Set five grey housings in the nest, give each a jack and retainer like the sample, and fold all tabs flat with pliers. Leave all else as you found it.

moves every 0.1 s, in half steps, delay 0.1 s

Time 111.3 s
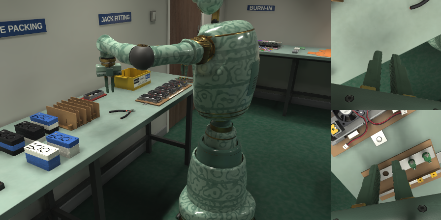C523 R536639751501600500425501566019e603562740 L434607561500600500596500529014e477553502

R512506536502466499500e500494500
R506504518502482499500e496496501
Re500496500
hold
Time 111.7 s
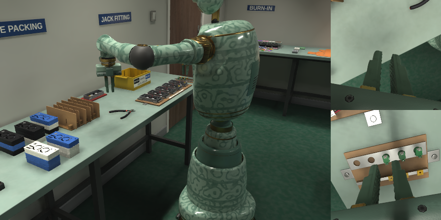C523 R538641758501600500413501549019e604561740 L434607561500600500596500529014e477553502

hold
R500504500
R500512500
R500520500
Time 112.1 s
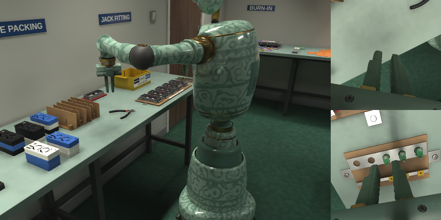C523 R538641758501600500413500549019e603561740 L434607561500600500596500529014e477553502

R500524500
R500520500
R500512500
R502506499
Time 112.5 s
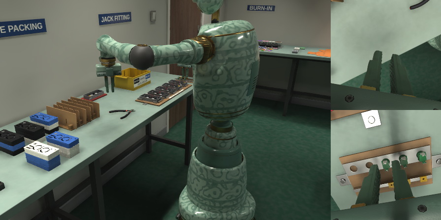C523 R537646758501600500413501549019e602562740 L434607561500600500596500529014e477553502

hold
hold
R500498500500500500481
hold
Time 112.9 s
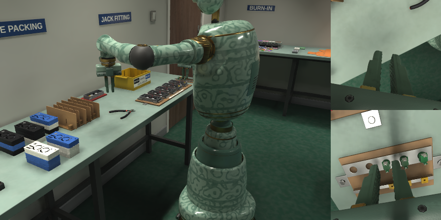C523 R538647758501600500413501549019e602562740 L434607561500600500596500529014e477553502

hold
hold
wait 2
R500492500
R500484497
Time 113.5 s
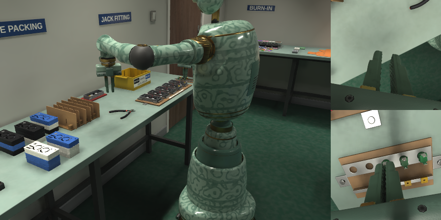C523 R538646758501600500413501549003e602562740 L434607561500600500596500529014e477553502

R497472490498506501500
R494466475498516501500
R484464445497534502500
R475466416494550505500
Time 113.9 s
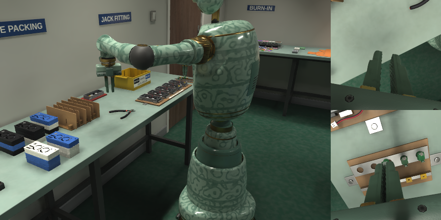C523 R536640754500600500417500556003e603561740 L434607561500600500596500529014e477553502

R469474398492560506500
R467486392492564506500
R466494391495566506500
R465498392496564508500
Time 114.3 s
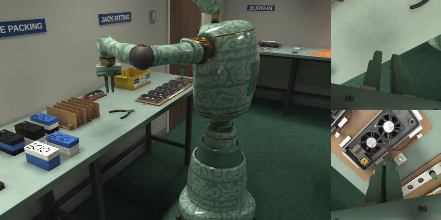C523 R529636732495600497450500587003e603561740 L434607561500600500596500529014e477553502

R466500393497566510500e458508504
R465500396497566510500
R465500396497566510500
R467504395499566508500
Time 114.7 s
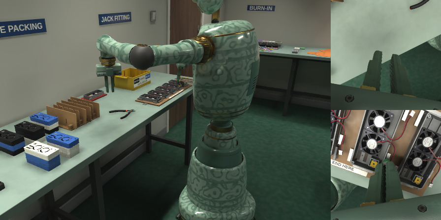C523 R521636709487599500497499600003e593563741 L434607561500600500596500529014e477553502

R468510399502566509500
R472518409502560509500
R480520433502544506500
R487518460501528504500
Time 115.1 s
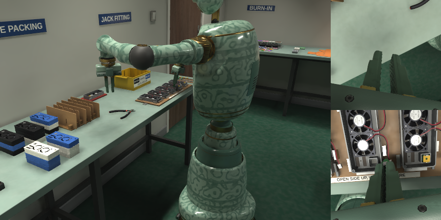C523 R514639689483598509541499591003e574571738 L434607561500600500596500529014e477553502

R494510482
hold
hold
hold
R500504500496502501500
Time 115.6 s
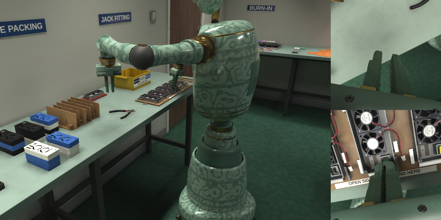C523 R513640685482598510548500588003e567575736 L434607561500600500596500529014e477553502

R498508501494502502500
R498510501
R500508500498500501500
R500508500
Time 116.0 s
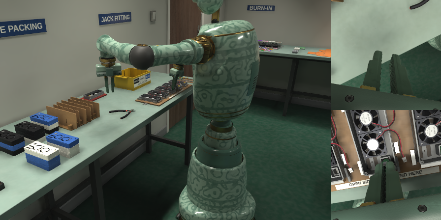C523 R513642685482598508549502587003e569576736 L434607561500600500596500529014e477553502

hold
R500502500
hold
R502500499499500498500
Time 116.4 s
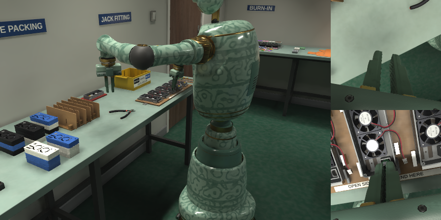C523 R513643685481598507549503587003e569576736 L434607561500600500596500529014e477553502

R503500500498500497500
R500502500497500492500e493492500
R500502500494500489500
R498502501493500488500
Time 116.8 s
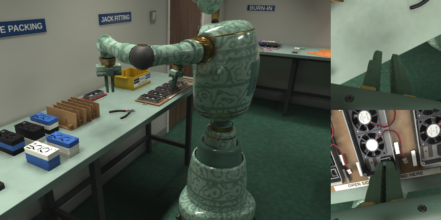C523 R513643685485599505549503587003e569576736 L434607561500600500596500529014e477553502

R497500502493500488500
R497500502494500489500
R498500501494500492500
hold
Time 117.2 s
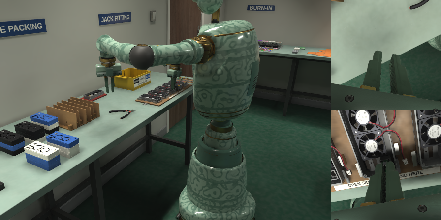C523 R512644686494600500549503587003e567575735 L434607561500600500596500529014e477553502

hold
R502500499
hold
hold
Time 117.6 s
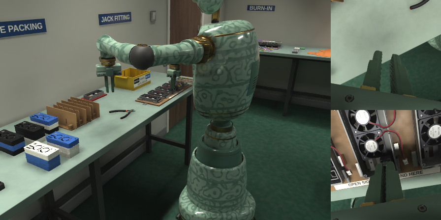C523 R512644686495600499549503587003e567575735 L434607561500600500596500529014e477553502

hold
R499502498501500502500
R499504498502500503500
R501502502502500503500
R502500503
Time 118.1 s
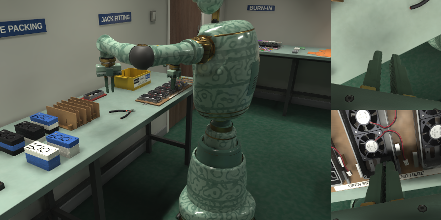C523 R512645685493600500549503587003e566576735 L434607561500600500596500529014e477553502

R501500502501500502500
R499500498
R499500498499500498500
R501500502498500497500
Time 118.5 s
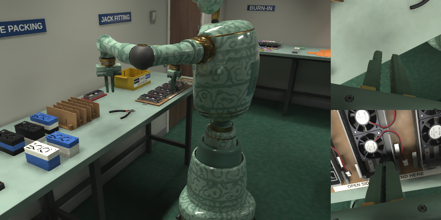C523 R512645685493600501549503587003e567576735 L434607561500600500596500529014e477553502

R501500502498500497500
R499500498496500495500
R499502498497500492500
R500502500497500492500
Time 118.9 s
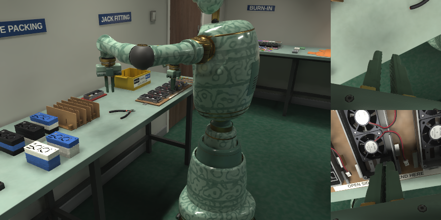C523 R512645685497600498549503587003e566576735 L434607561500600500596500529014e477553502

hold
R501500502499500498500
hold
hold
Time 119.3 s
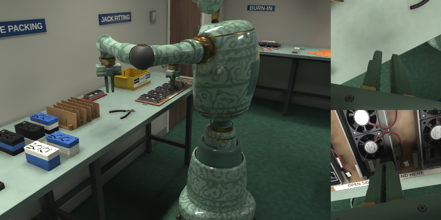C523 R512645686500600497549503587003e565576735 L434607561500600500596500529014e477553502

hold
hold
hold
R500500500500500500510
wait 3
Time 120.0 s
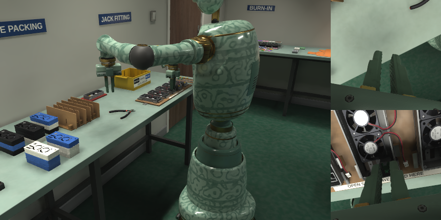C523 R512645686500600497549503587013e565576735 L434607561500600500596500529014e477553502

R502498499
R502494499
R500492500
R500494500
hold
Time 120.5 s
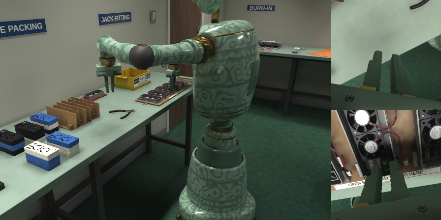C523 R512644686500600497549503587013e565575735 L434607561500600500596500529014e477553502

hold
R502498499
R501494502
R503490508
R508486517501500502500
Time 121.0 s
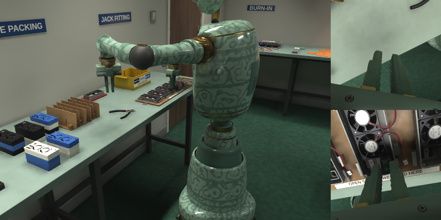C523 R512643686500600497549503587013e565575735 L434607561500600500596500529014e477553502

R517482540502500503500
R527478567504500505500
R534480589505500506500
R538484599506500508503
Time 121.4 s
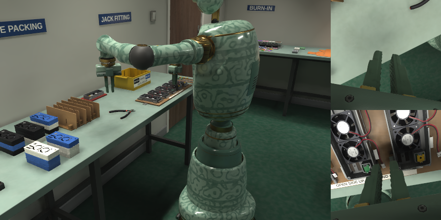C523 R516639697497600499549502587013e574571738 L434607561500600500596500529014e477553502

R539488603506500508500
R539494603506500508500
R540498605506500508500
R540498605506500508500
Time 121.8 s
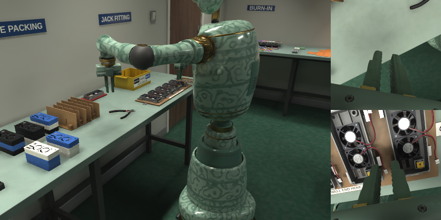C523 R524638719491600503549502587016e594566741 L434607561500600500596500529014e477553502

R539498606509500508500
R539500606509500508500
R540504605506500508503
R539508603506500508500
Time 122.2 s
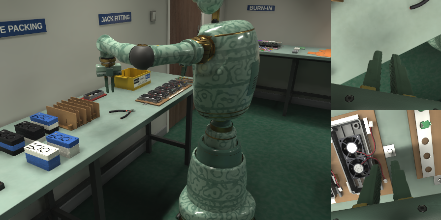C523 R533638742485598508549501587018e610563739 L434607561500600500596500529014e477553502

R538512601506502508500
R536516595508502507500
R525514571506500505500
R517510547504500505500
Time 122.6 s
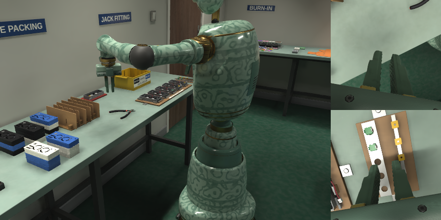C523 R541641763480597512549499587019e617561736 L434607561500600500596500529014e477553502

R508504521
hold
hold
hold
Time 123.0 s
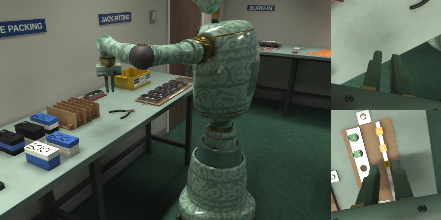C523 R543642767478597513549500587019e618561736 L434607561500600500596500529014e477553502

hold
R500508500
R500518500
R500530500
R500534500
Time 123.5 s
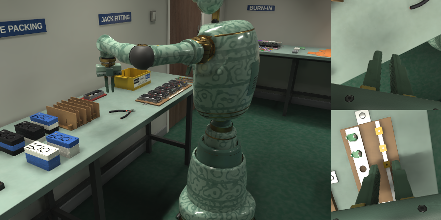C523 R543644767478597513549499587019e617561736 L434607561500600500596500529014e477553502

R503528500502500499500
R502516499
R500506500
hold
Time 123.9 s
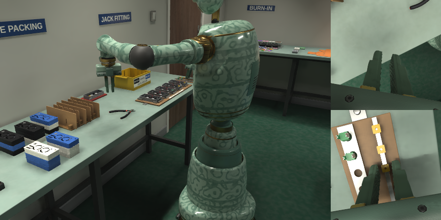C523 R543650767479597513549499587019e615563737 L434607561500600500596500529014e477553502

hold
R502498499500500500481
hold
hold
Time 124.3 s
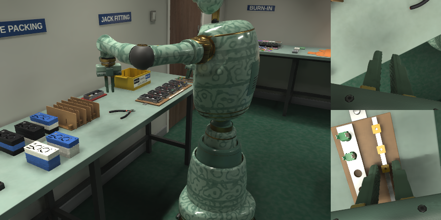C523 R543650767479597514549499587010e615563737 L434607561500600500596500529014e477553502

R500500500
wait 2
R500496500
R500490497
R498480491
R494474482
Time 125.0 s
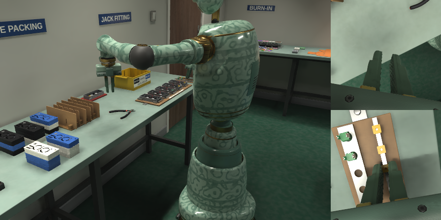C523 R543649767479597514549499587010e615563737 L434607561500600500596500529014e477553502

R484472455498500497500
R474472427495500494500
R466474411494500492500
R462478399494500492500
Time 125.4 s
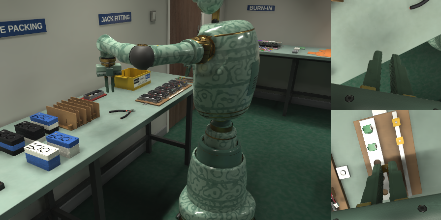C523 R540643758481597512549499587010e616562737 L434607561500600500596500529014e477553502

R460482393494500492500e457506512
R461488390494500492500e445506513
R460492393496500491500
R462494391493500490500
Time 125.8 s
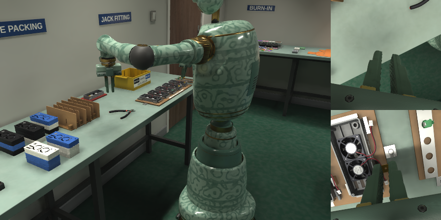C523 R531639736486599509549499587010e607563739 L434607561500600500596500529014e477553502

R461494394493500490500
R462494391494498492500
R460498393494498492500
R461504394494500492500
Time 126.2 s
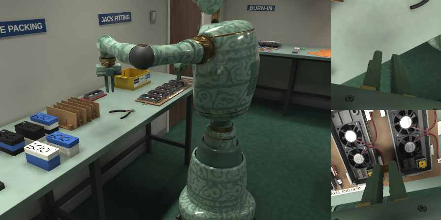C523 R522638713493600505549499587010e590567741 L434607561500600500596500529014e477553502

R463512400494500492500e400520479
R466516408494500492500
R476514433
R486512461
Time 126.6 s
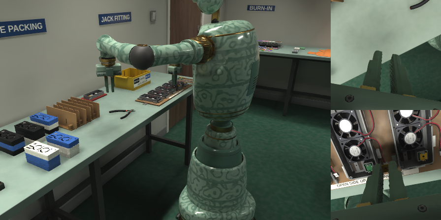C523 R514641691500600501549500587010e569572737 L434607561500600500596500529014e477553502

R495506484497500500500
hold
hold
hold
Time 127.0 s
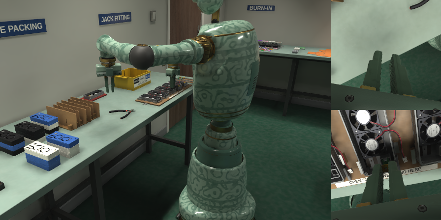C523 R512642686501600499549500587010e564574735 L434607561500600500596500529014e477553502

R502504499503500500500
R502508499
R502510499503502500500
R503510500
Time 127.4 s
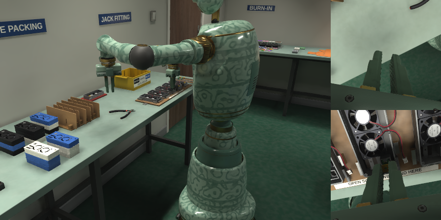C523 R512643685500600501549499587010e563574735 L434607561500600500596500529014e477553502

R501506502
R500504500
R500504500
R500504500
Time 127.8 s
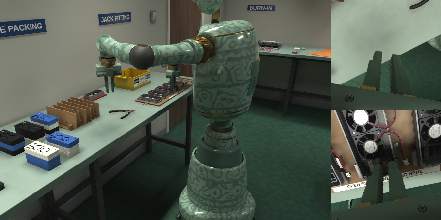C523 R512645685500600501550499587010e563575734 L434607561500600500596500529014e477553502

hold
R500502500
hold
R503500500
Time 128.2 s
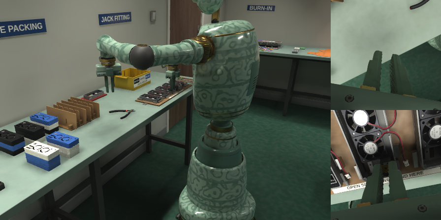C523 R512645686500600501550499587010e563576734 L434607561500600500596500529014e477553502

hold
hold
hold
hold
R500498500
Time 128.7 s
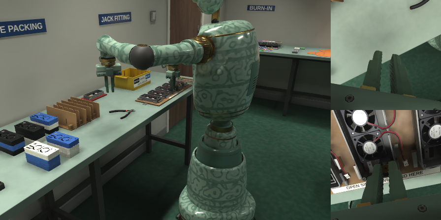C523 R512646686500600501550499587010e563576734 L434607561500600500596500529014e477553502

hold
R500498500500500500510
R500498500500500500506
hold
R502500499
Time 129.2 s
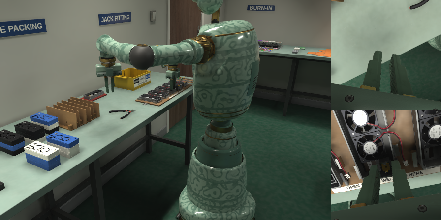C523 R512645686500600501550499587016e563576734 L434607561500600500596500529014e477553502

hold
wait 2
R500496500
R501490502
R503484510500494500500
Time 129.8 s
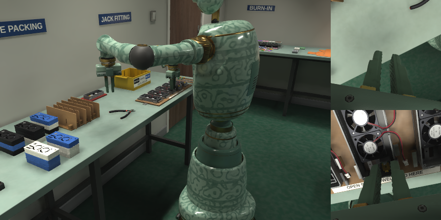C523 R512645686500600501550499587016e563576734 L434607561500600500596500529014e477553502

R507478522500486500500
R514474552500468500500
R521476579500452500500
R525480598500442500500
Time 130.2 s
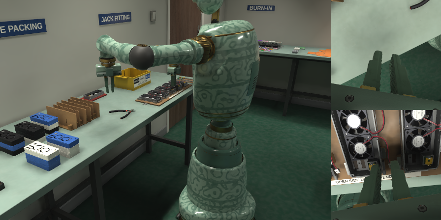C523 R514640694500600501534499594016e568571737 L434607561500600500596500529014e477553502

R526484605500436500500
R527490607499434498500
R527494607499434498500
R529496606500434500500
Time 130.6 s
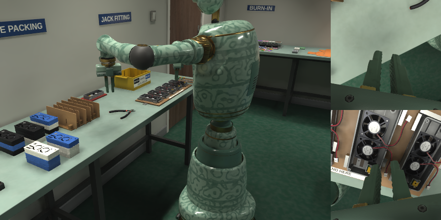C523 R520638717500600500488500599016e584564741 L434607561500600500596500529014e477553502

R526496605501434502500
R527498607502434499500
R527502610502434499503
R527508607502436499500
